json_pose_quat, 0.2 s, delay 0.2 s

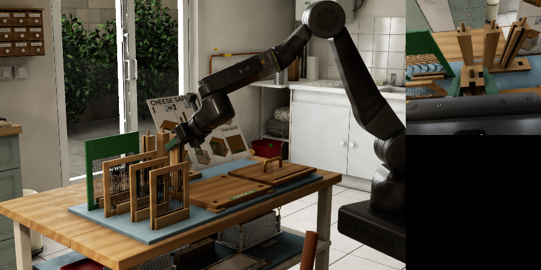R 455 529 171, 78 24 -58, 29 -96 0, 30. Base. Camera -988 1237 535, 85 -48 -20, -49 -87 0
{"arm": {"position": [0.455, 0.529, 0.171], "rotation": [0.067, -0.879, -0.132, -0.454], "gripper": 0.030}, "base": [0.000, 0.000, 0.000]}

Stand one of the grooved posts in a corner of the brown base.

{"arm": {"position": [0.454, 0.528, 0.153], "gripper": 0.000}}
